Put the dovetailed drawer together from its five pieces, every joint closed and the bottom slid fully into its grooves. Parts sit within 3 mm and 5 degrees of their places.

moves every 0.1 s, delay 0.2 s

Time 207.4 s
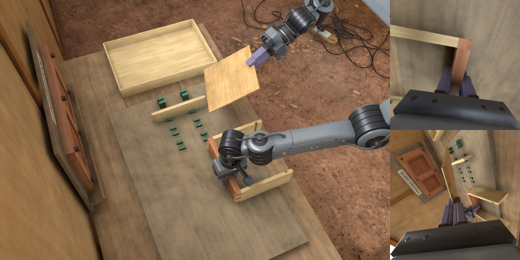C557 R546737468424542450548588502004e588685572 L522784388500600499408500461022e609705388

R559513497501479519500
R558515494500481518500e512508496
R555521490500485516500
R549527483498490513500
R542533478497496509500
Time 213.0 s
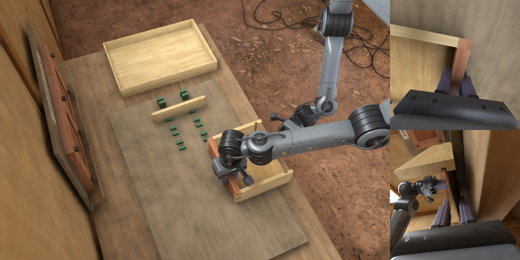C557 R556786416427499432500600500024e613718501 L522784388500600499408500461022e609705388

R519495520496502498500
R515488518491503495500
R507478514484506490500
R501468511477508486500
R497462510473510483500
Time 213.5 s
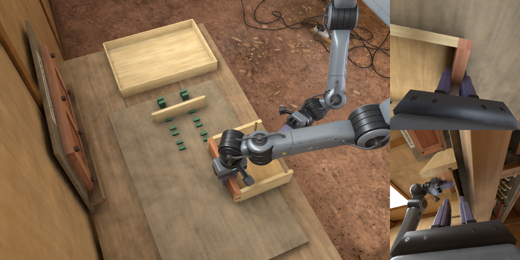C557 R564781425423497436508599485024e621717511 L522784388500600499408500461022e609705388

R494461512471511482500
R488465516473512479500
R479473521477513476500e514492523
R469482526482513474500
R461490529487512472500
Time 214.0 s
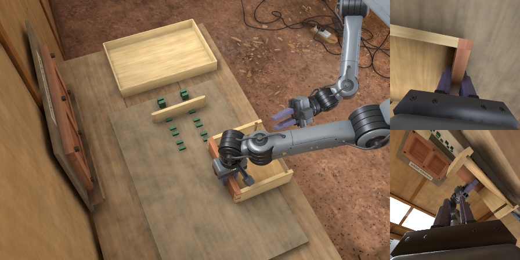C557 R560763432411499454530574440024e630714519 L522784388500600499408500461022e609705388

R457495530490510471500
R456497530491510470500
R457498531492510469500
R458498530492509470500
R458500528494509470500
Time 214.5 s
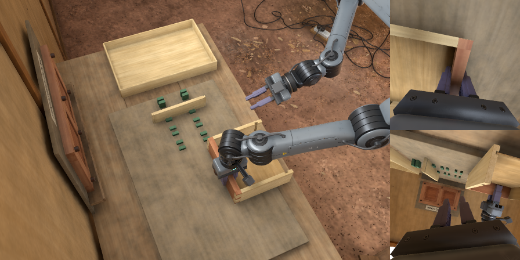C557 R538758448413540470545536418024e631711532 L522784388500600499408500461022e609705388

R459502524496508469500
R461504518499507470500
R462507516503506472500e479517451
R464512511507504472500e475519423
R467516504510502471500e454512422
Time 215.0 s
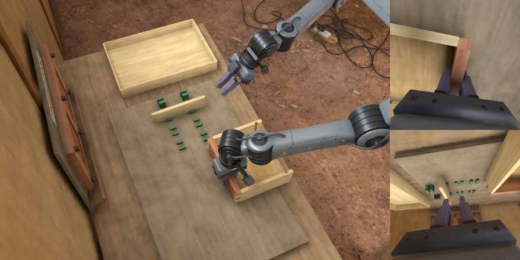C557 R513759462447582479541502409024e615716527 L522784388500600499408500461022e609705388

R466516501511500472500
R466514500511499473500
R474514500510500479500
R482513499507500487500
R493511501504500493500
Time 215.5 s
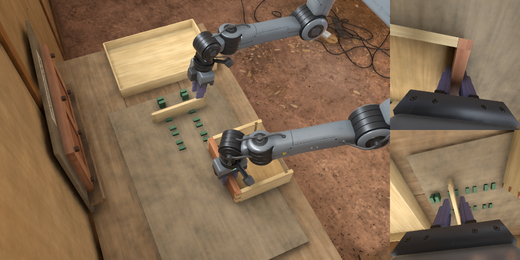C557 R496767464491599495540499408024e589717499 L522784388500600499408500461022e609705388

hold
R500500500500500500500
hold
hold
hold
R500512501
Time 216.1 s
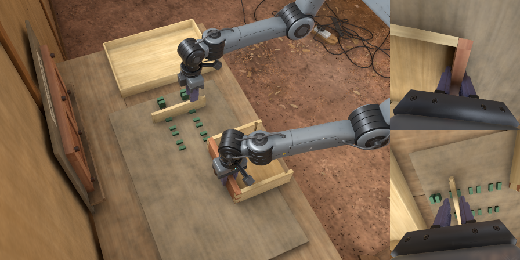C557 R493771464500600500540500408024e577713496 L522784388500600499408500461022e609705388

R500523501
R501524500501500500500
R500519500
R500511500
hold
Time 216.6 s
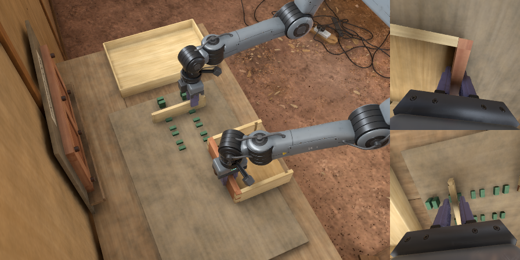C557 R493780464500600500540501408024e576713497 L522784388500600499408500461022e609705388

hold
hold
R500500500500500500476 L500500500500500500510
hold
hold
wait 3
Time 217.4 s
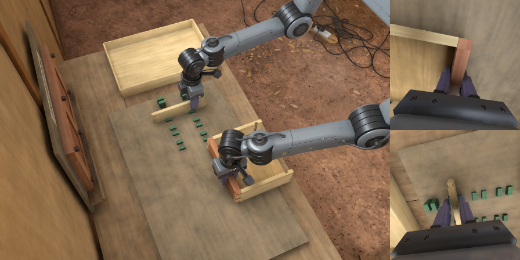C557 R493781464500600500540501408024e576713497 L522784388500600499408500461031e609705388

hold
hold
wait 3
Re503500494
hold
R500492500
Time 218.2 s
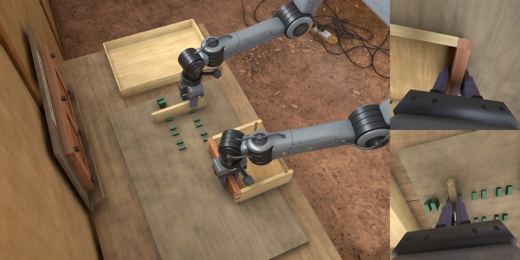C557 R493781464500600500540500408011e576713497 L522784388500600499408500461032e609705388

R500478501
R506468499500496500500 L499493501
R515464495500491500500 L500481500
R529470491500483500500 L502470500
R544481486500474499500 L503464500
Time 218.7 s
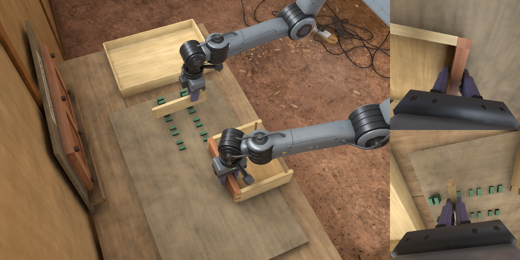C557 R496768463499600500546501411011e580714497 L522780388500600499408500461032e610706388

R553489482500468499500 L511468499501500500500
R554491478500465500500e535507511 L523479497
R554493474500464500500e529505513 L537489496501500500500
R553494470500463500500e525503508 L548493495502500501500
R550495466500462500500e521501501 L554495493502500501500
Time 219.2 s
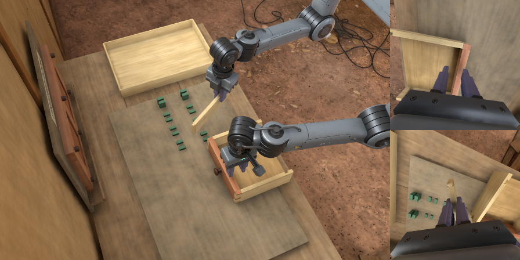C557 R520761453499600500584501446011e595718500 L529766387499600500408500461032e617710391

R547497462500461499500e516500495 L555496493502500500500
R542498460499462499500e510500491 L554496493502500500500
R536499460499465500500e505499488 L553496494502500500500
R528501468500473500500e502499489 L545497495502500500500
R517504479500483500500 L533498496
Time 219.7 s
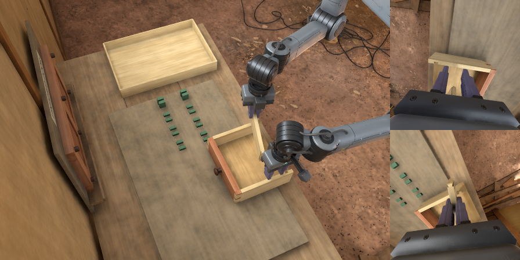C557 R546759433499600500599501517011e605719500 L558763383498600504408499461032e643718401

R507504490499491500500 L519498498501501500500
R502502497
L501500500500500500500
hold
hold
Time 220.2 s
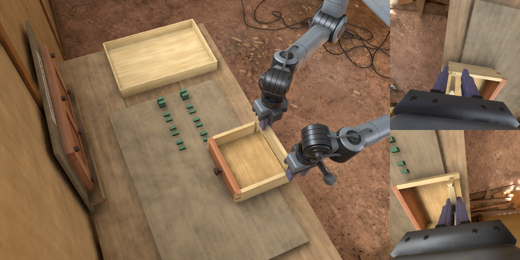C557 R553760425499600499592501539011e605718497 L571761382497600506408500461032e655717410

hold
L499500500
R499500500 L498501500
hold
hold
hold
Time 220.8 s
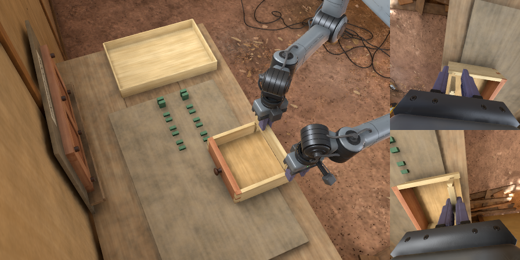C557 R552760425499600499592501539011e605718497 L571762382497600506408500461032e655717410

L496499511501500500500
L492498521502499501500
L489498525
L490500524501500500500
R500503499502500500500 L492502518
R501506500503500500500 L495503511
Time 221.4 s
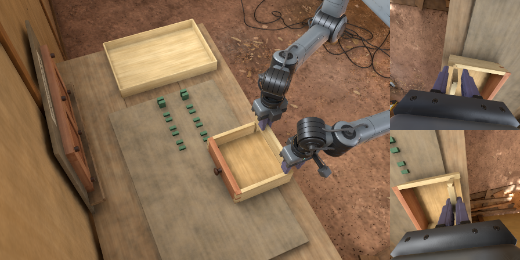C557 R552760425499600499592501539011e605718497 L568761389496600508408500460032e654717410

L498502505
hold
R500500500
hold
hold
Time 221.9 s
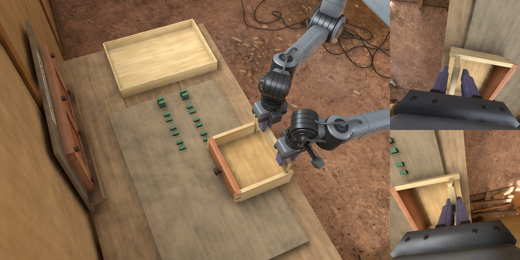C557 R553762425499600502592500539011e604718497 L566762395497600508408500461032e654717409

hold
L500500500500500500468
hold
hold
hold
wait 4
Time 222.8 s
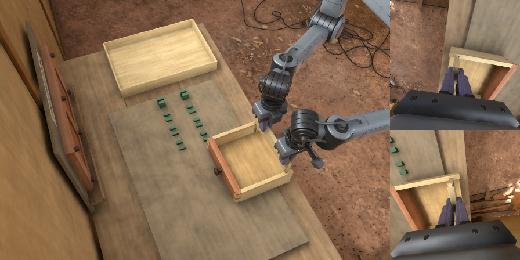C557 R553762425499600502592500539011e604718497 L565762395497600508408500461011e654717409

L500501500
hold
R500501499501500501500 L501503500501500501500
R500503499 L501505500
L500504500
R500501500 L500502500
hold
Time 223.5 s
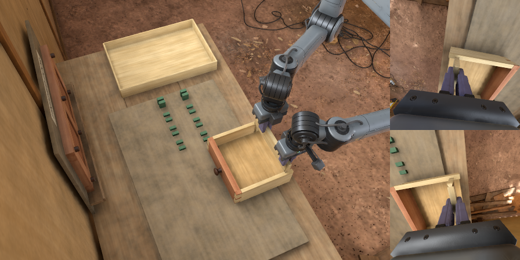C557 R553763425498600503592500540011e603718498 L566764395495599509408499460011e654717410

R500500499500500500500 L501501500500500500500
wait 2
R500500500500501500500
L500502500
R500503499 L500503500
R500504500499500499500 L500503500499500499500
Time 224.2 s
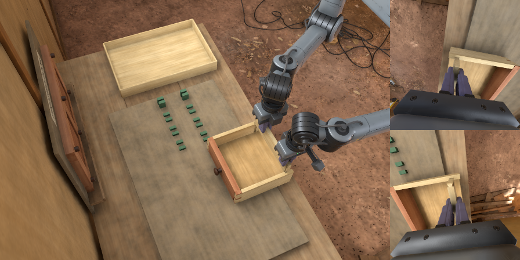C557 R553763425498600503592500540011e603718498 L566764395495599510408499460011e654717410

R500503500498501499500
hold
hold
R500508500499500500500 L500508501499500500500
R499518501498501500500 L500516501498500499500
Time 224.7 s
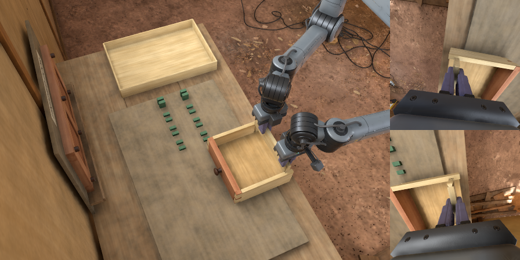C557 R553765425499600502592500539011e603718498 L566765395496600509408500460011e654718408

R500523500498501499500 L500522501498501499500
R500524500 L500523500
R500518499 L501519500
R500511500 L500511500
L500505500
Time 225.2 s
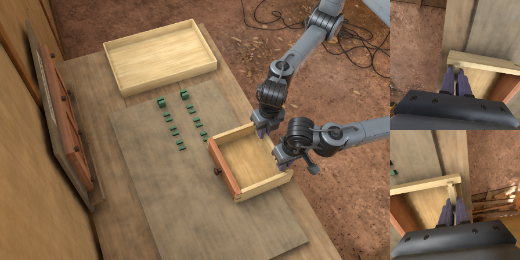C557 R553775425500600500592500539011e602719500 L565775395497600507408500461011e656718402

R499501500
hold
hold
R500500500500500501519 L500501500500500500519
hold
hold
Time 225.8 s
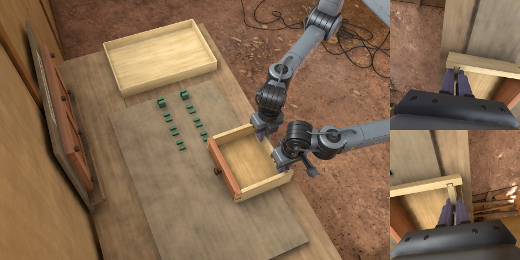C557 R553777425500600500592500539011e602719500 L565777395497600507408500461011e655719401

L500500500
L500499500
hold
hold
hold
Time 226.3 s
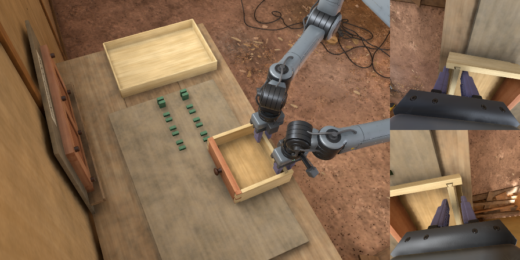C557 R553777425499600500592501539030e602719500 L566777395497600507408500461030e656719401

R500492500 L500492499
R500478500 L501478499
R503466504498500504500 L506466499498500504500
R509460513495500511500 L516460498494500511500
R515464519494500515500 L524463500492500516500
R516471518493500516500 L523471501493500516500
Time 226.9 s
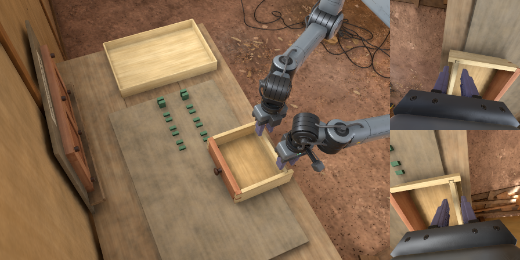C557 R553766426494600497592507539030e604719501 L567765394491600504408494461030e658718404

R511482512494500512500 L515482501495501512500
R505493506 L507493502
R501499501500500501500 L502499500500500501500
hold
hold
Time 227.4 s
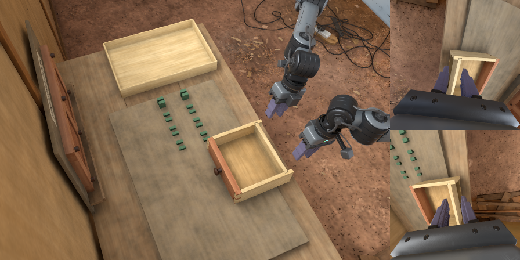C557 R559755433474596489588528537030e595716525 L576754394472596495412472463030e679715388

R489503499500500498500 L491503493500500498500
R476506498501500496500 L481506485501500496500
R461508498503500495500 L469509478501500494500
R453510498503500493500 L463511473501500492500
R448511497503500492500 L459511469501500492500
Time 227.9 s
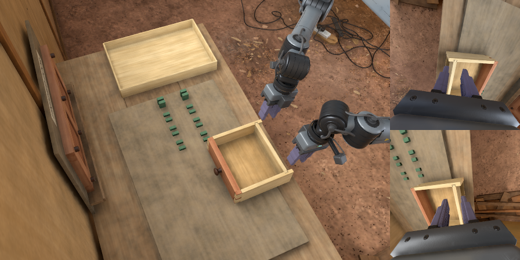C557 R549757432479597491590523538030e600718516 L568757389477597496410478462030e668718397

R447512497504500492500 L458512469501500491500
R446511497504500493500 L458512468501499491500
R447511497503500493500 L459512469501499492500
R455516497503500494500 L466518474501500493500
R465522497502500495500 L473524480501500494500
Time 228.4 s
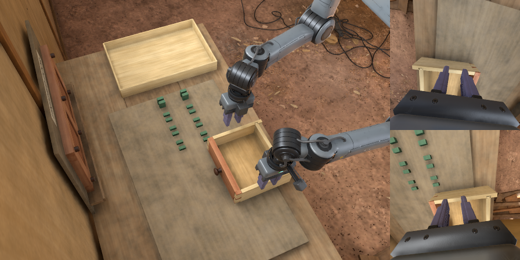C557 R523763431493600497592508539030e594717495 L547763374492600499408492461030e641718395

R478530498 L484531489
R491535498501500500500 L493535497
R500533498501500500500 L500533502
R501523496 L500524504500500500500
R500512497 L498512502
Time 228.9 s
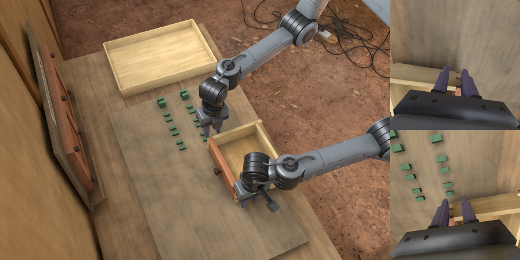C557 R510780429500600500592500539030e577711487 L536780367500600500408500461030e623712383

L500504501
L501501501
hold
R500500500
R501500498 L500500502
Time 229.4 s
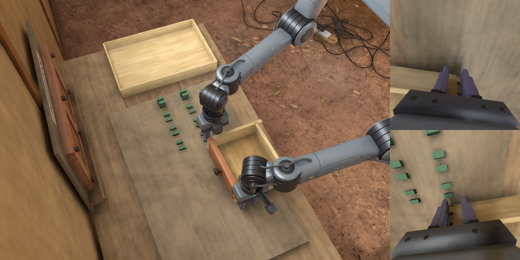C557 R510783429500600500592500539030e576711487 L536783368500600500408500461030e623712382

R503500496 L499500504
R503500495 L499500505
R502501495 L499500504499499500500
L499500503
R501499499 L500499501
R499496503 L501496497
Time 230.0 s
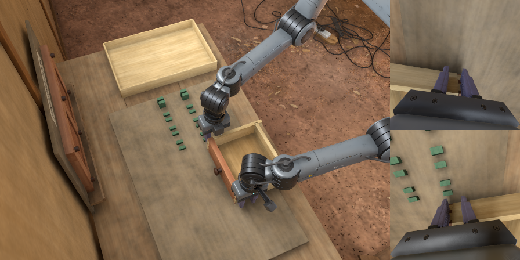C557 R511783427500600500592500539030e576711486 L536783369500600499408500461030e623712382

R497490507 L503489493
R497477508 L503477492
R499466507 L504466495
R505460509 L509460498
R511460513 L517460500
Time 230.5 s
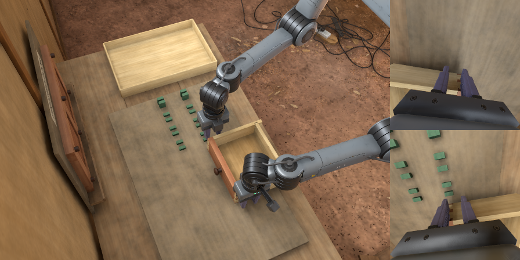C557 R510778429500600500592500539030e578712487 L537778367500600499408499461030e624713383

R513468515 L520467500
R511478512 L517477500
R506488506 L509488500
R502496502
hold
